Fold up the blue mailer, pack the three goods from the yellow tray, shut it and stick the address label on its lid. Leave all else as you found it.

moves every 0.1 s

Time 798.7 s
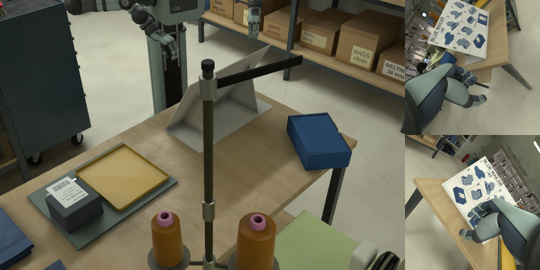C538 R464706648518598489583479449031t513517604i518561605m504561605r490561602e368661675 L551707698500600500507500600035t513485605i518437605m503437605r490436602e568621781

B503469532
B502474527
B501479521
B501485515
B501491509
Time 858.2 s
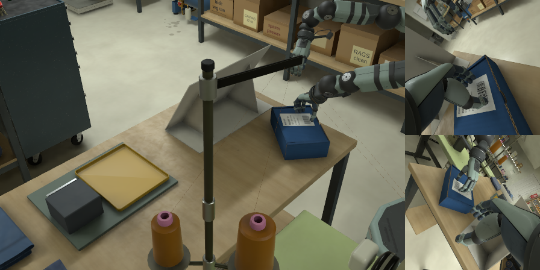C538 R593707619496599490456490411057t512505605i517574606m503574605r490575602e672660631 L592724570499600501541501409048t512490605i518430605m504430606r489430602e659650514

L508472482500496500500t500502500i500499500m500499500
L513474469500493500500t500504500i500497500m500498499r500497500e510474473
L516477460500492500500t500502500i500499500m500500499r500498500
L517478455499491499500t500504500i500496500m500496500r500496500
L517479455499491499500t500502500i500499500m500499500r500498500
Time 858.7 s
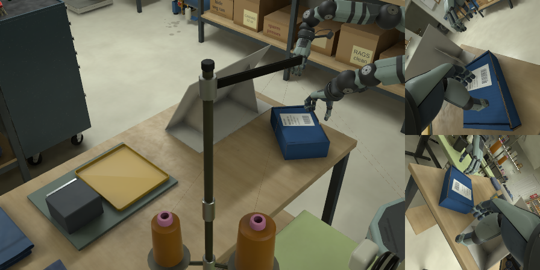C538 R593706619496599490456490411057t512505605i517574606m503574605r490575602e672660631 L599712552500600500552500415055t512494605i518427605m504426605r489426602e666635500

L515483458500491500500t500505500i500496500m500496500r500496500
L514487460501492501500t500502500i500499500m500499500r500499500
L513490460502492501500t500504500i500496500m500496500r500496500
L512490460502493501500t500501500i500498500m500498500r500498500
L512490461502493501500t500504500i500495500m500495500r500495500
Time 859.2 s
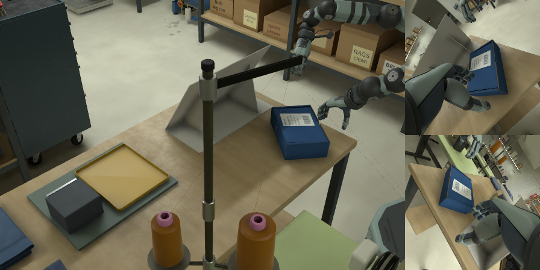C538 R593707619496599490456490411057t512505605i517574606m503574605r490575602e672660631 L604706533498600503563503423063t512498605i518423605m504423605r489422602e677626483

L512490461501493502500t500502500i500498500m500498500r500499500
L513490461501492502500t500504500i500496500m500496500r500496500
L512491464502493501500t500506500i500494500m500494500r500494500
L508494478501496500500
hold
